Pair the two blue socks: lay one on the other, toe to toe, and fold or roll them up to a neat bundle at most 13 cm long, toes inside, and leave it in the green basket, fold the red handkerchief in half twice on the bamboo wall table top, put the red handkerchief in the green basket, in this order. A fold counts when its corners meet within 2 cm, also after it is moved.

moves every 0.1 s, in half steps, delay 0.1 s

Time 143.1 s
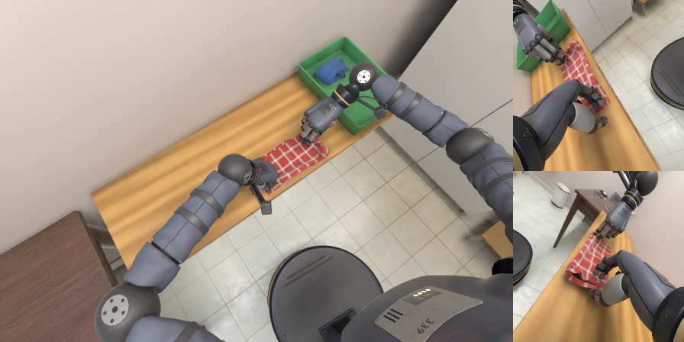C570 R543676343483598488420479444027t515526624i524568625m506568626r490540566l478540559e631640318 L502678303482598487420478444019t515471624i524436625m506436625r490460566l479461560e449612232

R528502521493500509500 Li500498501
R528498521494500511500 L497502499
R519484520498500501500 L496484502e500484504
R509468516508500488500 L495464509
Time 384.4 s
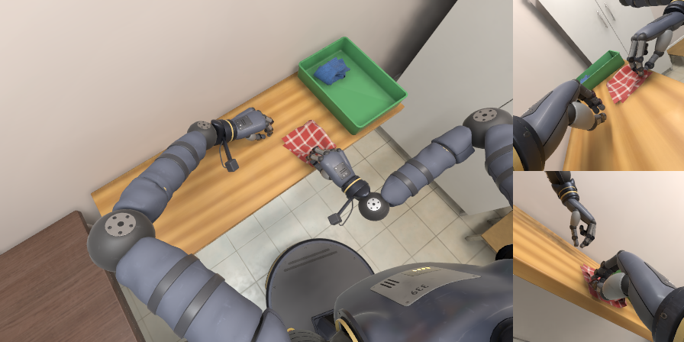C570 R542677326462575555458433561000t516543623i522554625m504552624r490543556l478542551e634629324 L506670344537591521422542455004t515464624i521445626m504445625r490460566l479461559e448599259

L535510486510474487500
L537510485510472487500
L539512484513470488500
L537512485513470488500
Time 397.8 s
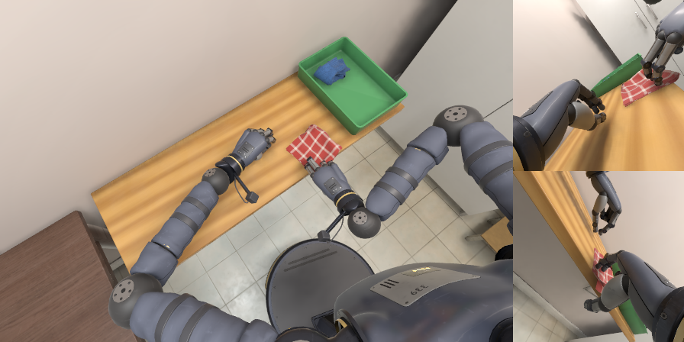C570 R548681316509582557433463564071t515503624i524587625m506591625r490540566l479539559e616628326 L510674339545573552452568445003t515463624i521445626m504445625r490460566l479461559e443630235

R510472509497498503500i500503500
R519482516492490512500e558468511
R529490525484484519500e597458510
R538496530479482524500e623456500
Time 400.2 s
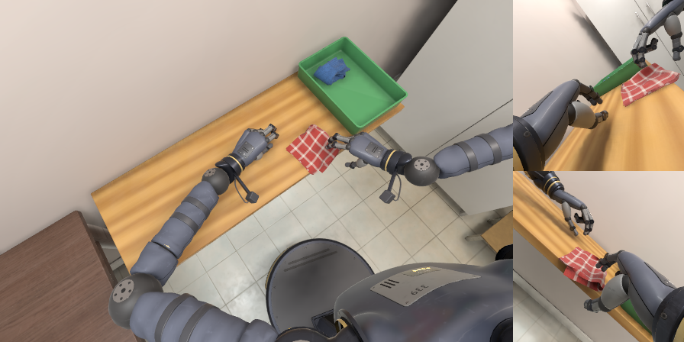C570 R563675329466590528430456557072t515503624i524590625m506591625r490540566l479539559e668609317 L510674339545573552452568445022t521461624i521427626m504421626r490460566l479461559e443630235

Li500494500m500492500
Li500493500m500492499
Li500488500m500492499
hold
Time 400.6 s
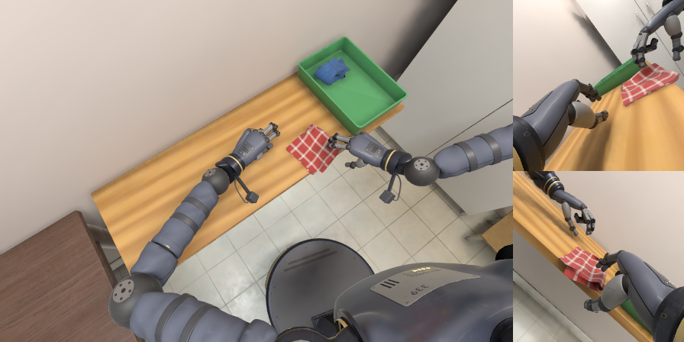C570 R563675329466590528430456557072t515503624i524590625m506591625r490540566l479539559e668609317 L510674339545573552452568445032t521461624i521417626m504411626r490460566l479461559e443630235

Li500493500
hold
hold
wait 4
R509498511497490499500 L516496476500494500500
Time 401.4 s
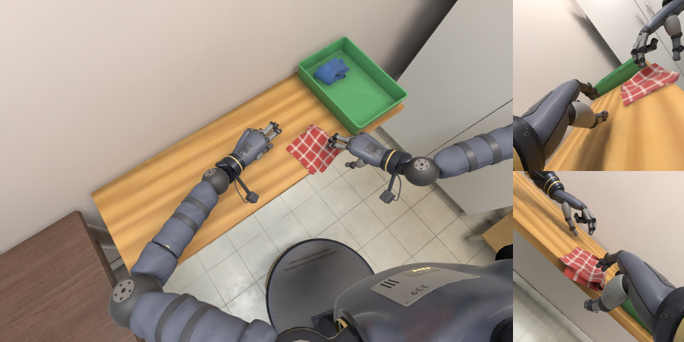C570 R563675329466590528430456557072t515503624i524590625m506591625r490540566l479539559e668609317 L510674339545573552452568445039t521461624i521408626m504407625r490460566l479461559e443630235

R520494522497482497500 L535494453500488500500
R526490526498480496500 L546490438500484500500
R521490524498482496500 L552488431500484500500
R512496514497488499500 L555494432500482500500
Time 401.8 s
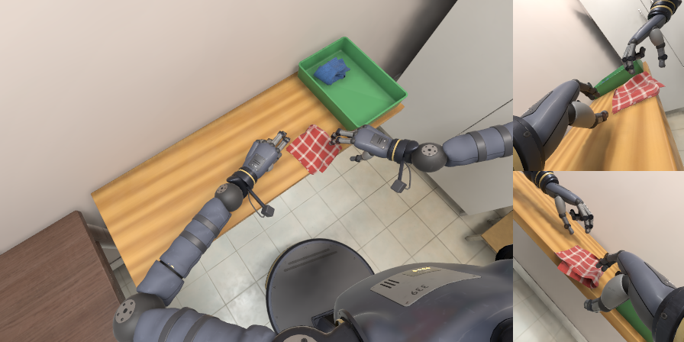C570 R567674333465591522423459548072t515503624i524590625m506591625r490540566l479539559e673605314 L517672328540573555457568441039t521461624i521408626m504407625r490460566l479461559e444636226

L558498435501482497500
R501500502 L563502438503480497500
L567508441506480498500
L569512446506480498500e599582425
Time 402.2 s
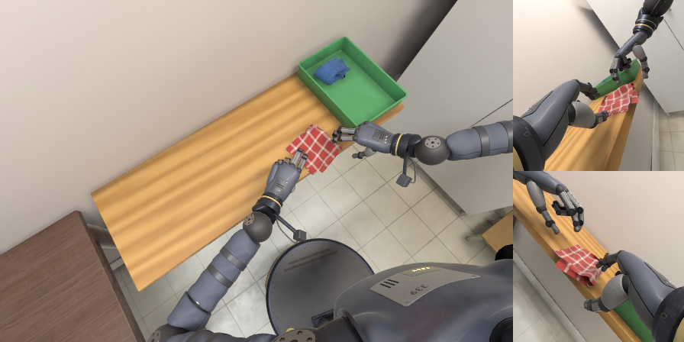C570 R567674334465591520421459546072t515503624i524590625m506591625r490540566l479539559e675603313 L530672315532572562467570436039t521461624i521408626m504407625r490460566l479461559e454653209

L565518454506480498500
L554530478509484496500
L544544502511488495500
L534548514509492496500
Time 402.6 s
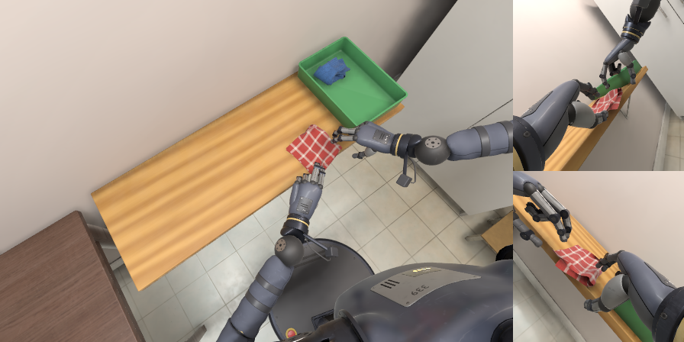C570 R567674334464591520421459546072t515503624i524590625m506591625r490540566l479539559e675603313 L543677308525567570478574437039t521461624i521408626m504407625r490460566l479461559e478669193

L527544519509492496500
L519530525
L512514530
L505506533
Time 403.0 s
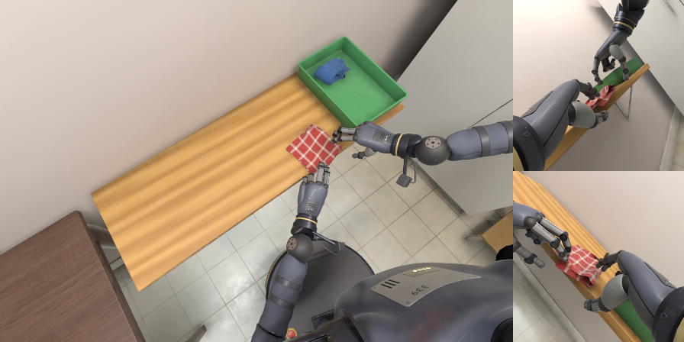C570 R568674334464591520421459546072t515503624i524590625m506591625r490540566l479539559e675603313 L548685313523563574482578440039t521461624i521408626m504407625r490460566l479461559e499675189

L504504531
L503502518
hold
hold
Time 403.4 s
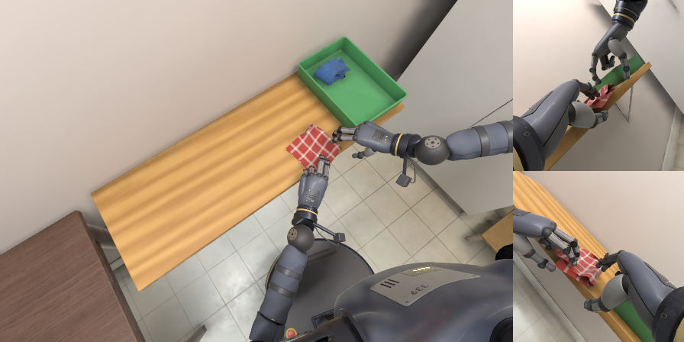C570 R567674334465591520421459546072t515503624i524590625m506591625r490540566l479539559e675603313 L549686318523563574482578440039t521461624i521408626m504407625r490460566l479461559e499677195

hold
L502492510
L505484517
L505480513
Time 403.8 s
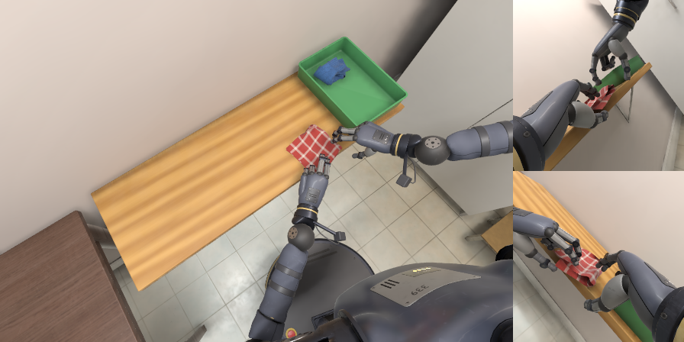C570 R567674334465591520421459546072t515503624i524590625m506591625r490540566l479539559e675603313 L549684319523563574482578440039t521461624i521408626m504407625r490460566l479461559e499677196

L502478506
L503484501
hold
hold
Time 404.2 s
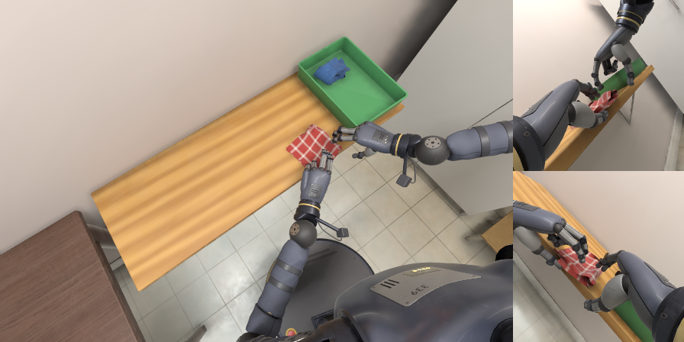C570 R567674334465591520421459546072t515503624i524590625m506591625r490540566l479539559e675603313 L550681320523563574482578440039t521461624i521408626m504407625r490460566l479461559e497677200

hold
Li500512500
Li501512500
Li501511500
Li501508500
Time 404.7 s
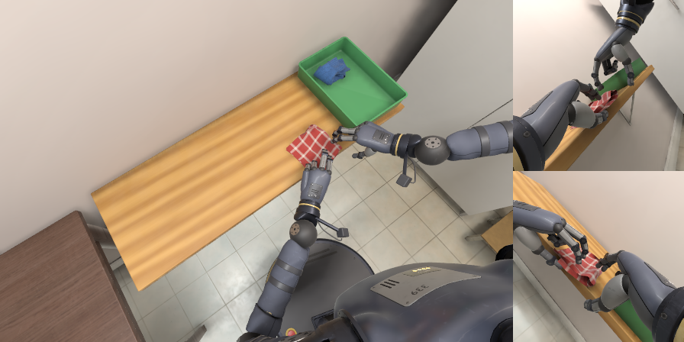C570 R567674334465591520421459546072t515503624i524590625m506591625r490540566l479539559e675603313 L550681320523563574482578440034t521461624i521419626m504407625r490460566l479461559e497677200

Li500507500
Li500507500
Li499507500
Li499507500
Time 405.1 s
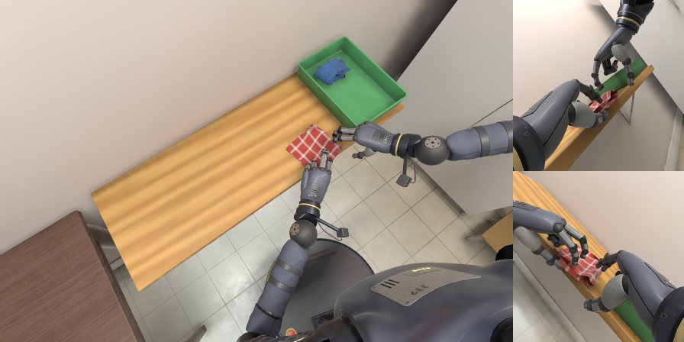C570 R567674334465591520421459546072t515503624i524590625m506591625r490540566l479539559e675603313 L550681320523563574482578440029t521461624i522428626m504407625r490460566l479461559e497677200

Li500506499
hold
Li500502500
hold
Lt502491497i500505500
Li500511496
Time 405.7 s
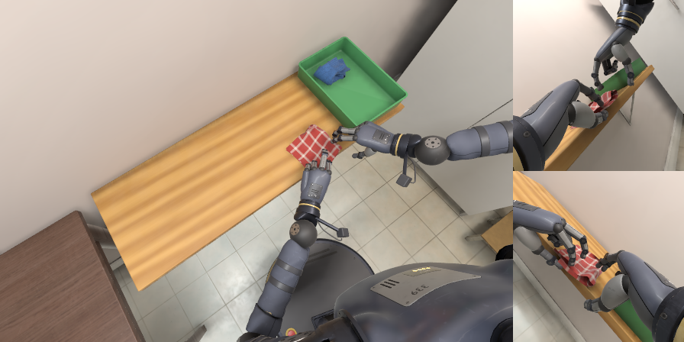C570 R567674334465591520421459546072t515503624i524590625m506591625r490540566l479539559e675603313 L550681320523563574482578440025t521461624i521435625m504407625r490460566l479461559e497677200

Li500511496
Li500511496
Li499511496
hold
Li499511495
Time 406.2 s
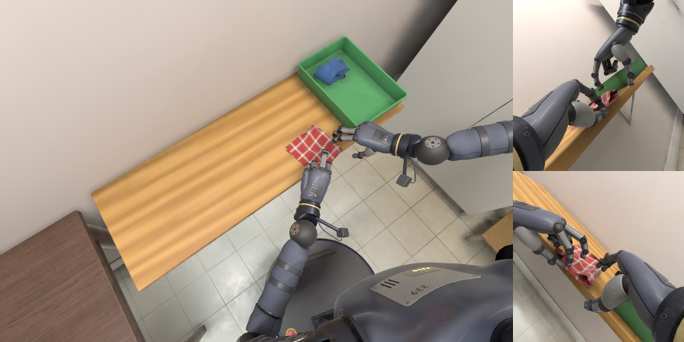C570 R567674334465591520421459546072t515503624i524590625m506591625r490540566l479539559e675603313 L550681320523563574482578440017t522457623i521442624m504407625r490460566l479461559e497677200

Lt500495498
Li499511495
hold
Li499511495
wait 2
Lt499505501i500490502
Li499489502
Li499488503
Lt500502501i499488502
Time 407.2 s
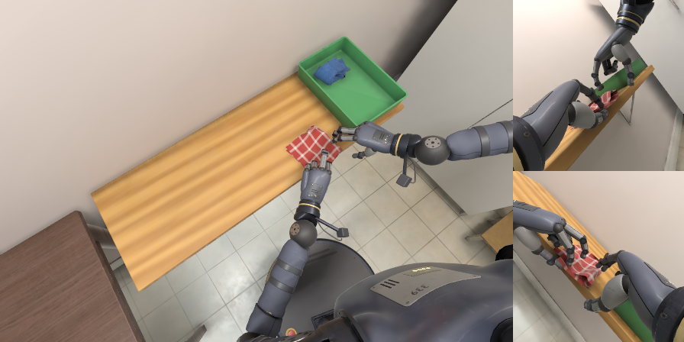C570 R567674334465591520421459546072t515503624i524590625m506591625r490540566l479539559e675603313 L550681320523563574482578440024t522461624i521437624m504407625r490460566l479461559e497677200

Li500488502
Li500489501
Li501490500
Li501492499
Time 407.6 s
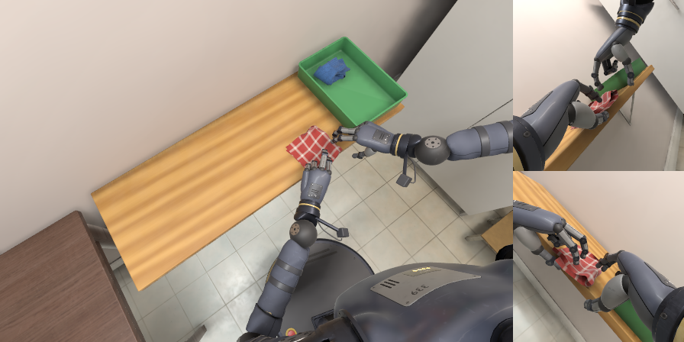C570 R567674334465591520421459546072t515503624i524590625m506591625r490540566l479539559e675603313 L550681320523563574482578440034t521463625i520422627m504407625r490460566l479461559e497677200

Li500492499
Li500493499
hold
hold
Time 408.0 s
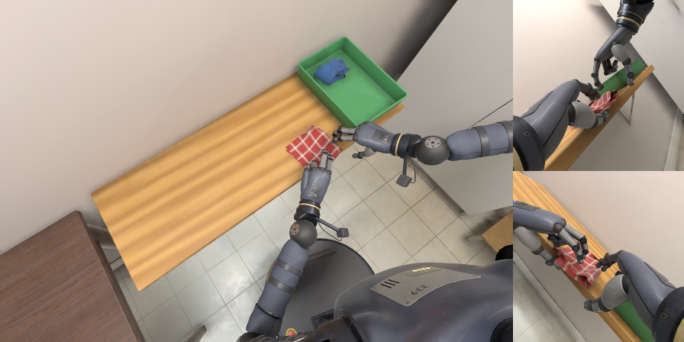C570 R567674334465591520421459546072t515503624i524590625m506591625r490540566l479539559e675603313 L550681320523563574482578440039t522463625i521412626m504407625r490460566l479461559e497677200

R483506494499506498500e472494522
R468514489498512496500e452504535
R464518491498512494500
R472520494498510496500
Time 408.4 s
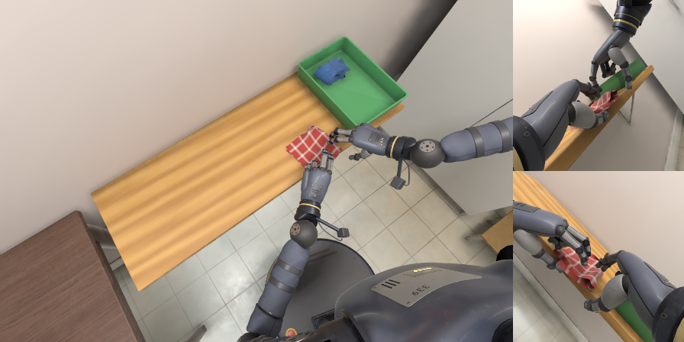C570 R564675333467592521423460549072t515503624i524590625m506591625r490540566l479539559e670603316 L550681320523563574482578440040t522463625i521410625m504407625r490460566l479461559e497677200

R486522497
R497524499
R503526501
R503524501499500498500
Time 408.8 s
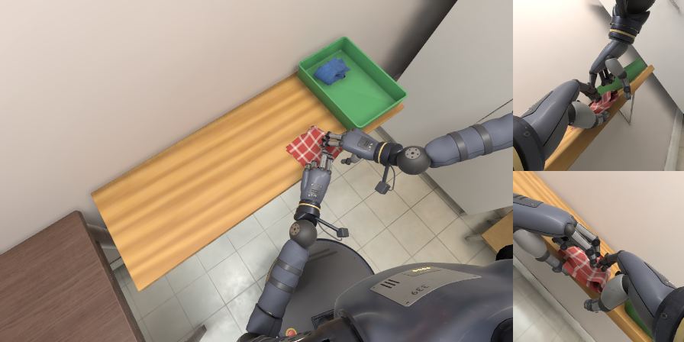C570 R560680333469593522424462553072t515503624i524590625m506591625r490540566l479539559e665607320 L550681320523563574482578440040t522463625i521410625m504407625r490460566l479461559e497677200

R502514499
hold
hold
hold
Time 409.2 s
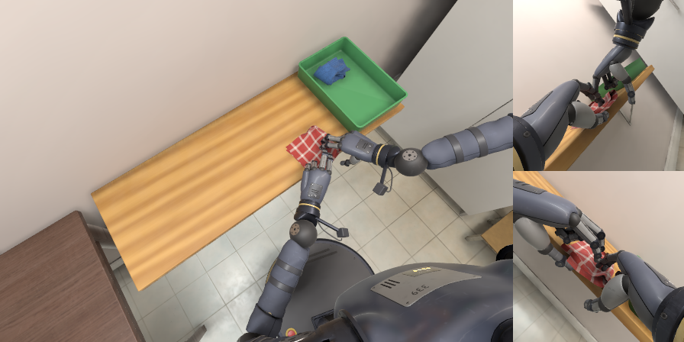C570 R561683333470593522424463553073t515503624i524590625m506591625r490540566l479539559e664609319 L550681320523563574482578440040t522463625i521410625m504407625r490460566l479461559e497677200

R500502500m500499500 L490490502494502502500
L479480502489504505500
L476482505485508506500
Rm500498501 L475488508485510506500
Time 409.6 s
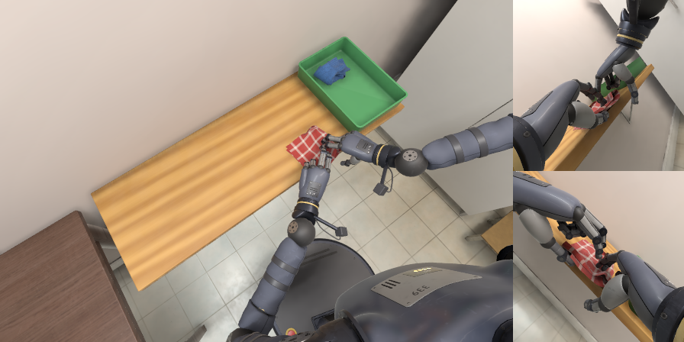C570 R561683333470593522424463553073t515503624i524590625m506591625r490540566l479539559e664609319 L548679321523566571480575437040t522463625i521410625m504407625r490460566l479461559e489675204

L473494509485512506500
L470496506487514505500
L467498505489516505500
Rm500498500 L471498503491516504500
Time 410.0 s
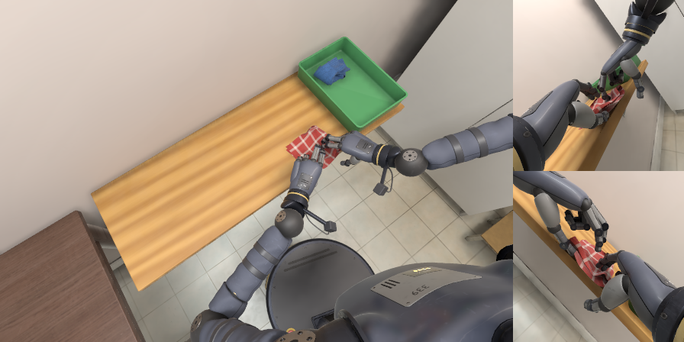C570 R561683333469593522424462553073t515503624i524590625m506591626r490540566l479539559e664609319 L542677322526574562471567432040t522463625i521410625m504407625r490460566l479461559e471667215

L482500503
L494500502497502499500
hold
hold
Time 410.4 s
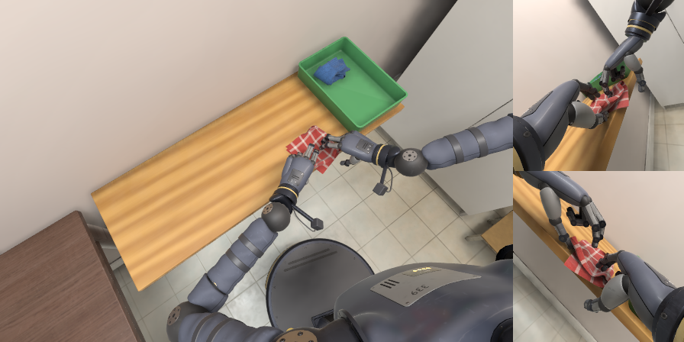C570 R561683333469593522424462553073t515503624i524590625m506590625r490540566l479539559e664609319 L538677322529578556465563431040t522463625i521410625m504407625r490460566l479461559e461660219

L505496507499492503500
Rm500498500 L510492515497484503500e531528511
L516494517496480502500e544536512
L517498515498478501500e554538506
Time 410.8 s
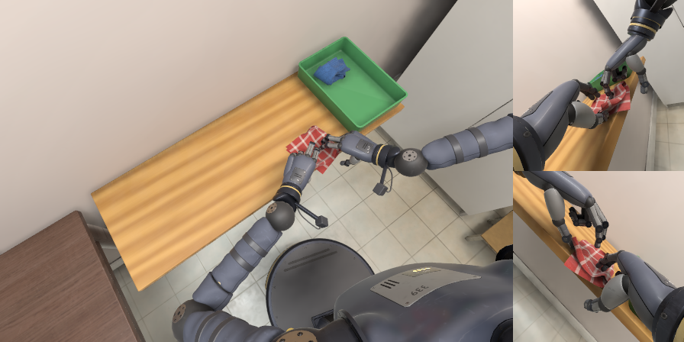C570 R561683333470593522424462553073t515503624i524590625m506591625r490540566l479539559e664609319 L539677324525579557469562428040t522463625i521410625m504407625r490460566l479461559e465662220

L518500512498478501500
L516500513498480501500
L513508510498486501500
L507516506
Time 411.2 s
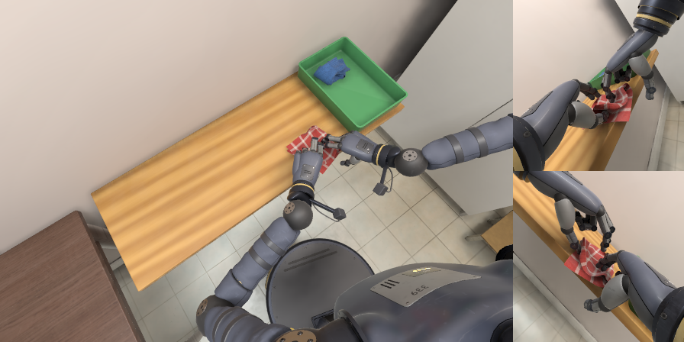C570 R561683333470593522424462553073t515503624i524590625m506591625r490540566l479539559e664609319 L542676327515580558480560423040t522463625i521410625m504407625r490460566l479461559e477670222

L503512501
hold
hold
hold
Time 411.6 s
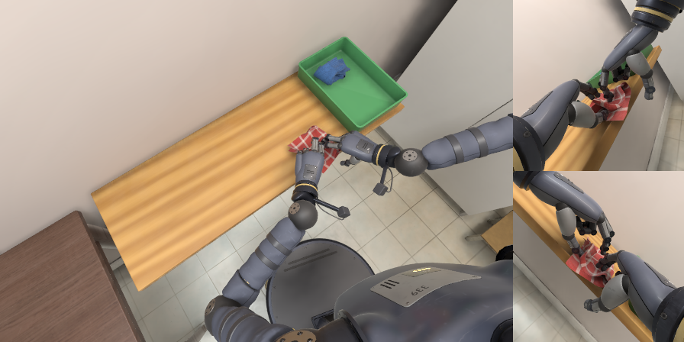C570 R561683333470593522424462553073t515503624i524590625m506591625r490540566l479539559e664609319 L543678327513580559482560422038t522461624i521410625m504407625r490460566l479461559e480672221

hold
R505502507500496500500m499497500
R511502511500492500500
R514502514498492501500
R512502514498492501500
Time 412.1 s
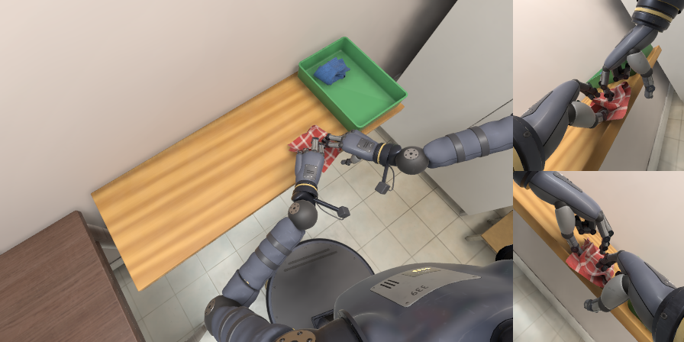C570 R562683334469593521423462551072t515503624i524590625m506590625r490540566l479539559e666609318 L543678327514580559482560422037t522461624i521410625m504407625r490460566l479461559e480672221

R513502516499490498500
R513504516499490498500
R513504516500492500500m500498500
R512504514500494500500
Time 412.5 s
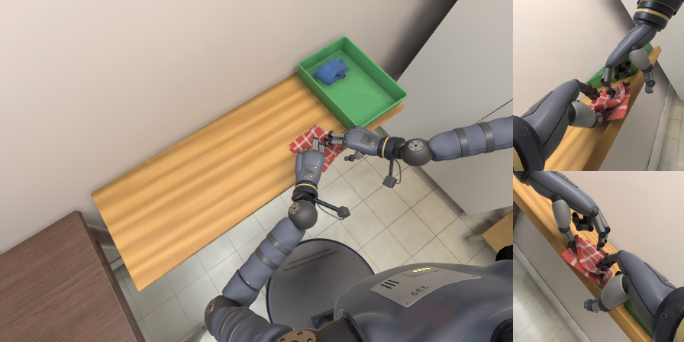C570 R564683336467593518419462545072t515503624i524590625m506590625r490540566l479539559e669607317 L543678327514580559482560422037t522460624i521410625m504407625r490460566l479461559e480672221

R509504511499496498500
hold
hold
hold
